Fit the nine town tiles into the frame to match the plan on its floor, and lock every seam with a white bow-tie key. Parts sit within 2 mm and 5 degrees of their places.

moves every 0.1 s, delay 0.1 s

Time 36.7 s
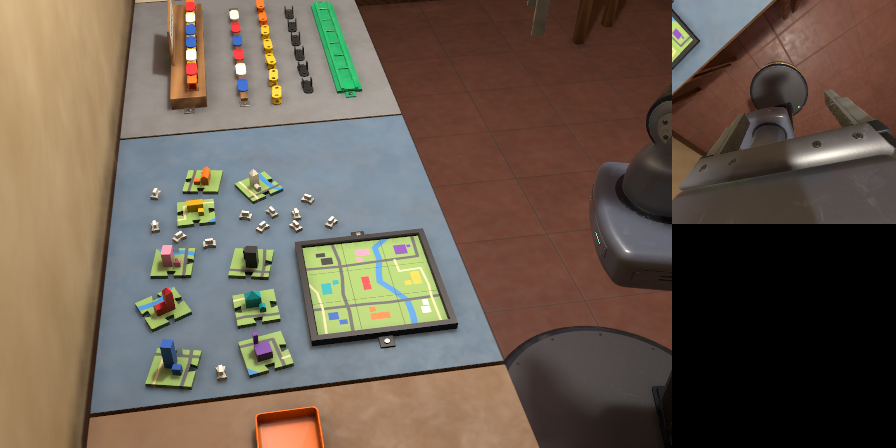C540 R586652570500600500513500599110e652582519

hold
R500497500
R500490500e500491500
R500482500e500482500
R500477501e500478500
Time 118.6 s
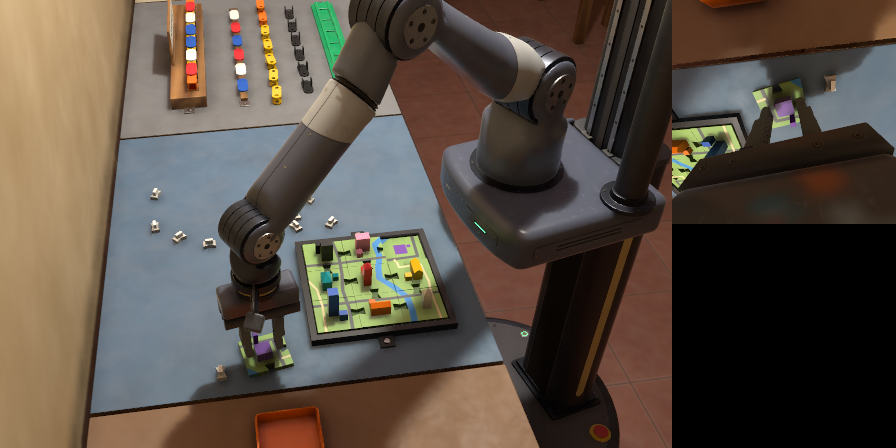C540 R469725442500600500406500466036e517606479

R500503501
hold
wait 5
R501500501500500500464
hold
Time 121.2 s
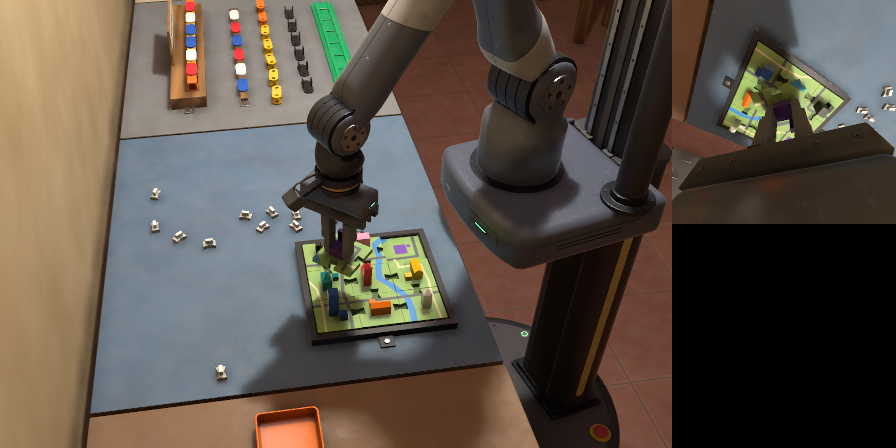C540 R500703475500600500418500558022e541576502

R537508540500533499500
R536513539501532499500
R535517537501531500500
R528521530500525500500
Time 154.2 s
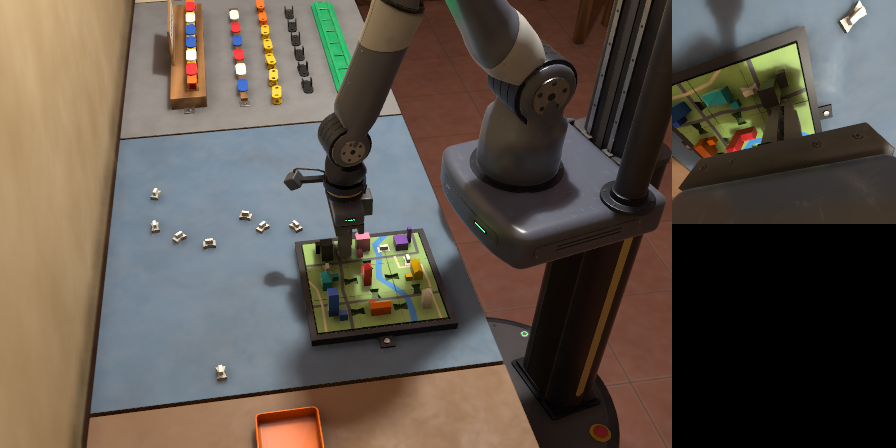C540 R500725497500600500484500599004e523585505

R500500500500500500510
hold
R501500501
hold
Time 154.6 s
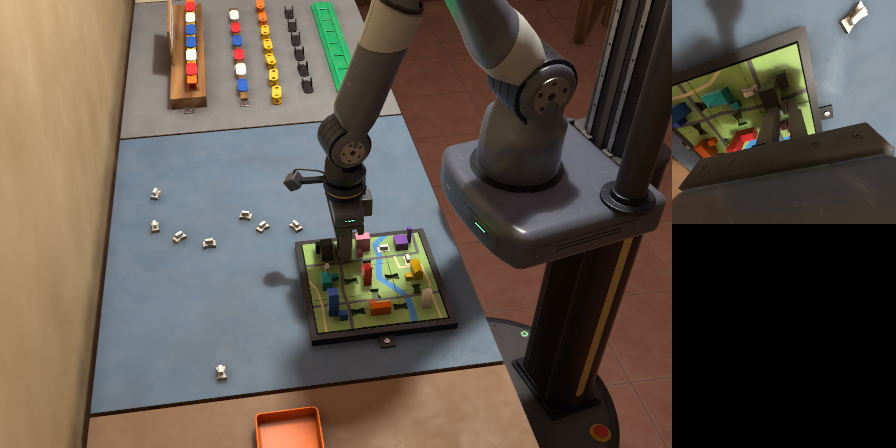C540 R500725497500600500484500599014e523586505

R500499501
R500489500
R500477501
R496471504500501500500
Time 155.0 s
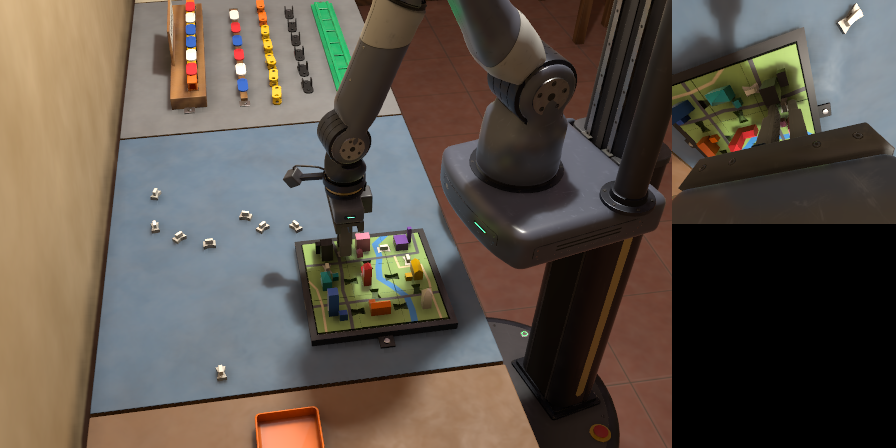C540 R500722497500600500484500599014e524584506

R489471508500502500500
R477477515500505500500
R465484523500507500503
R456490528500509500500
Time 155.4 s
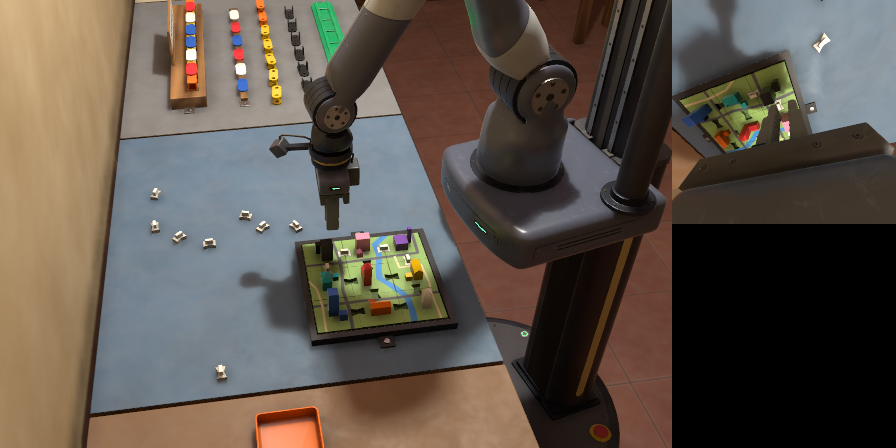C540 R493711502500600500489500599014e532578512

R454496530500510500500
R453502531500510500500
R452507531500510500500
R455513529501509501500
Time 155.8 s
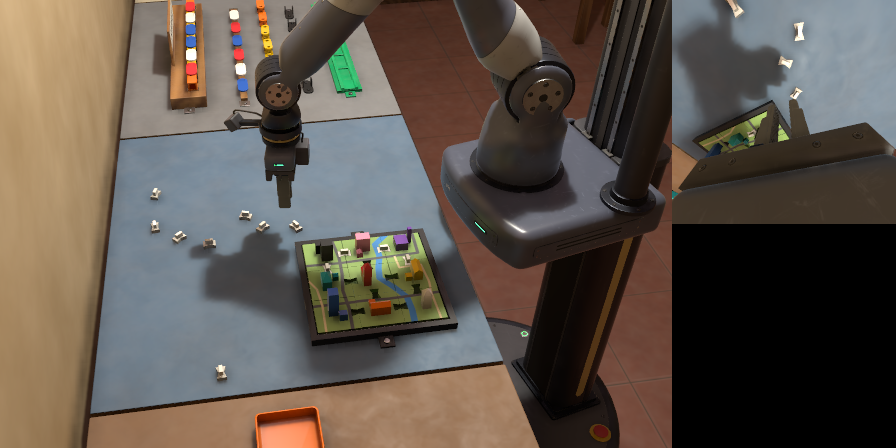C540 R472710515501600499504501600017e523583519

R458519527501508501500
R469527520500506501500
R480534513500504500500
R491529506
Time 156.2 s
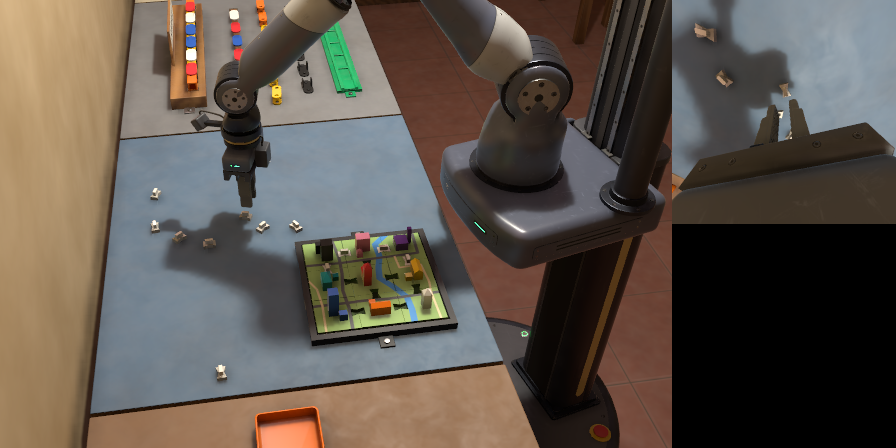C540 R456720525501600499515500599017e510594525

R498518502500501501500
R501508500
hold
hold
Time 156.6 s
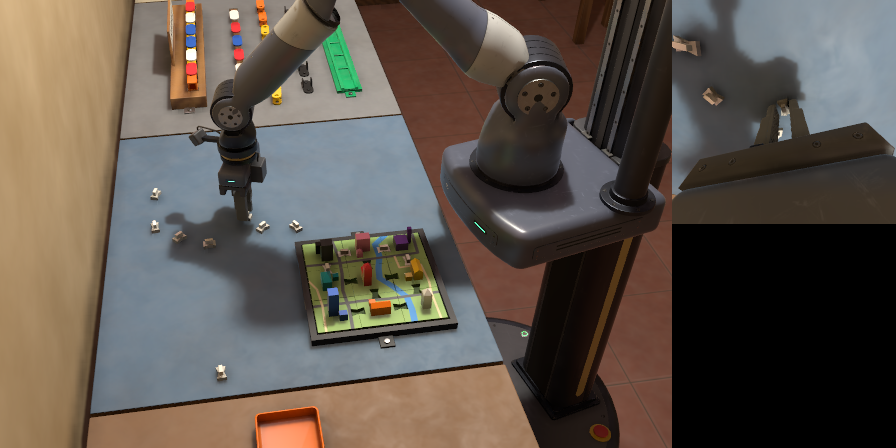C540 R454727526500600499516500599017e504601526

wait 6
R502499500
hold
hold
hold
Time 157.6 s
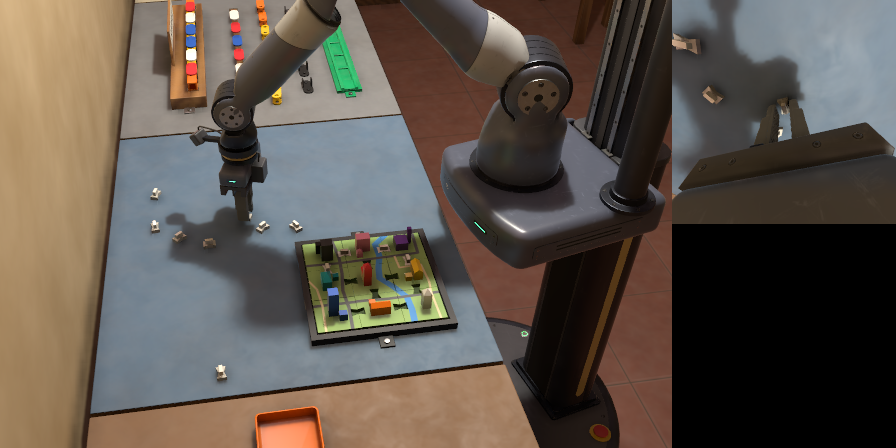C540 R454727526500600500516500599017e505600526

R500500500500500500482
hold
hold
hold
R502496500
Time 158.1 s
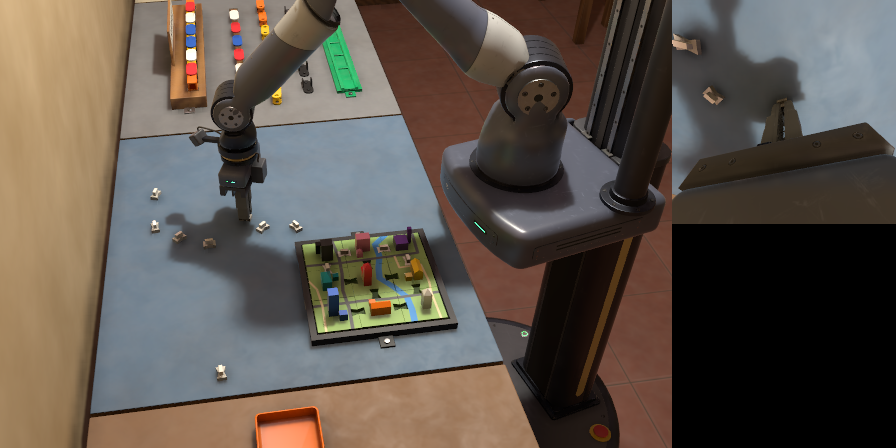C540 R454727526500600500516500599005e504601526

R503488499
R508481496500499500500
R518477489500497500500
R530477481500496500500
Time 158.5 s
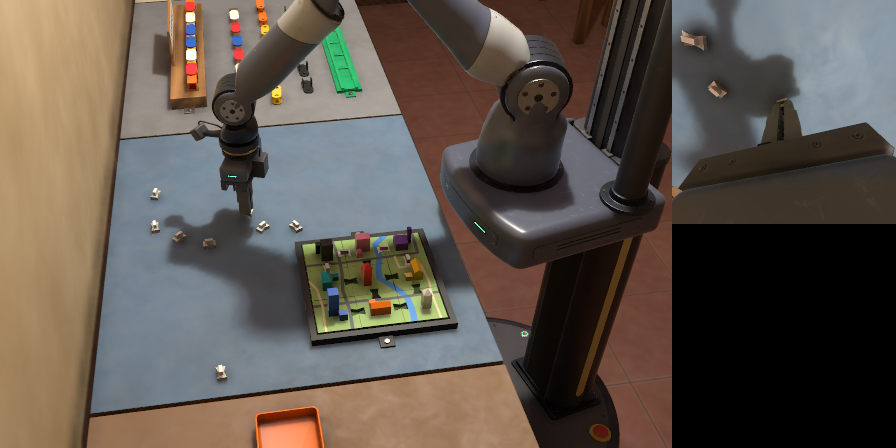C540 R456723525500600500516500599004e507597525

R540479473500494500500
R545482470500493500500
R548483469500494500500
R548485470500494499500
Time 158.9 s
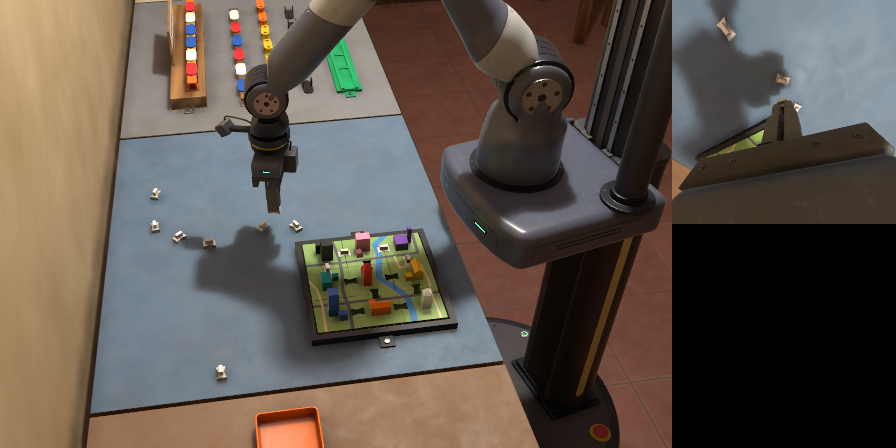C540 R472714514500600500507500600004e520586519

R548487469500493499500
R548489468499493499500
R547491469499494500500
R546494470500494500500
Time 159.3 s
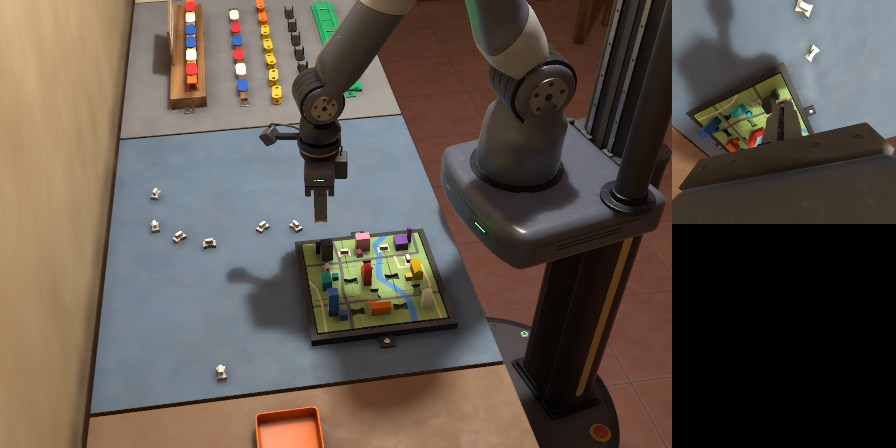C540 R493708500500600500497500600004e534577513

R547498469500493499500
R544503471499493499500
R536509476499495499500
R527516482499497499500
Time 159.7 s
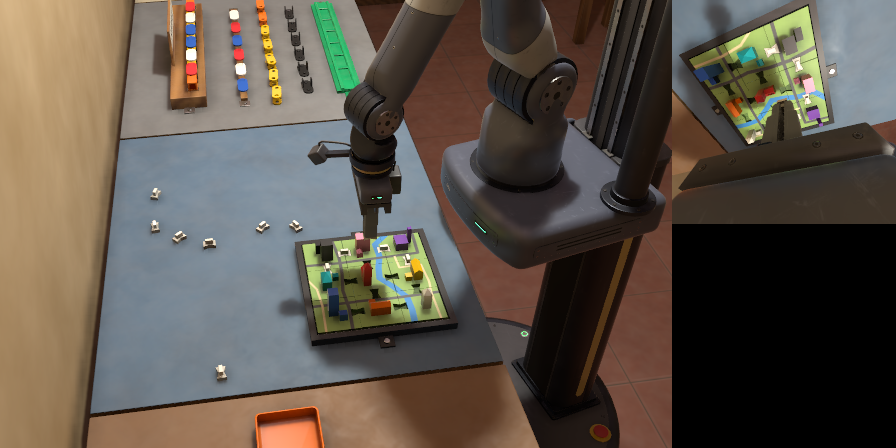C540 R513707487500600500487500599004e545573506

R515524490500498500500
R505527497
R501525500
R500520501
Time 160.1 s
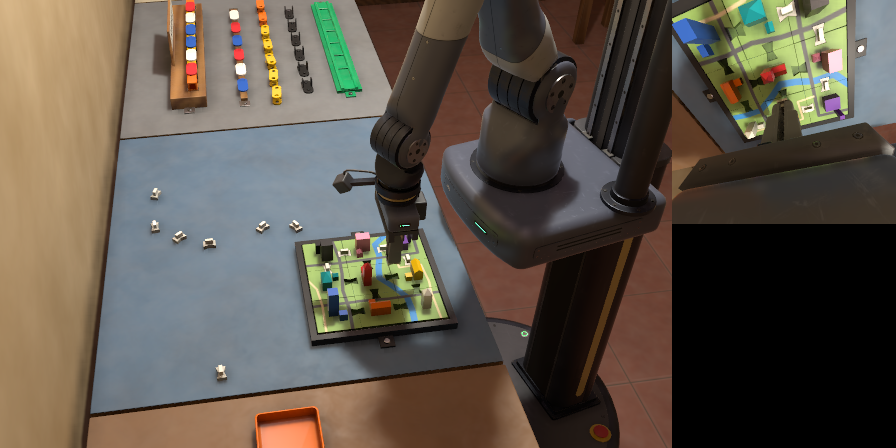C540 R520717482500600501484499599004e541577498

R500511501
hold
hold
hold
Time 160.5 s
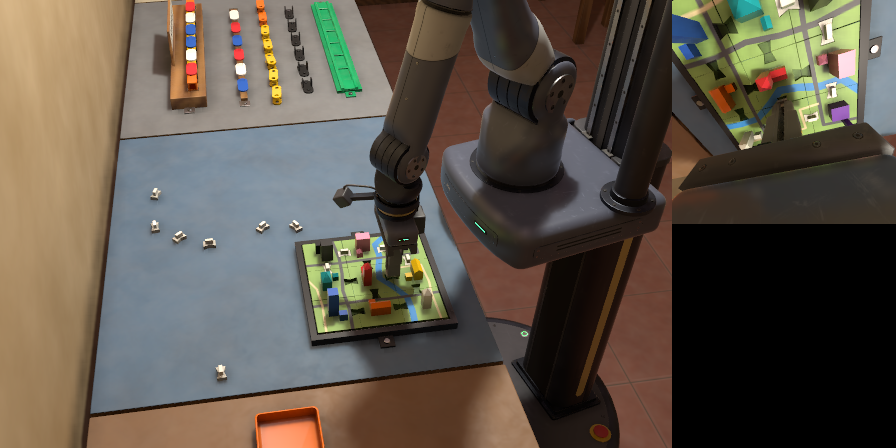C540 R520722482500600500484500599004e536581494

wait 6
R499500501
hold
hold
hold
hold
R500501501
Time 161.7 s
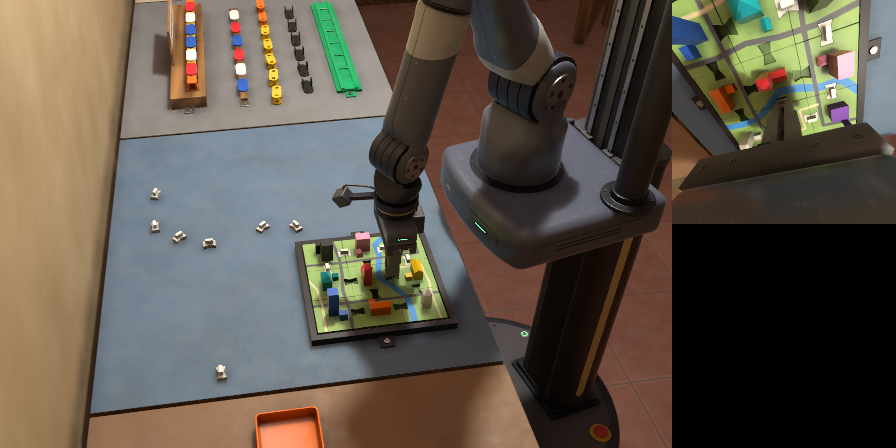C540 R520722482500600500484500599004e535581494

R500503501
R500505501
R500506500
R500505500
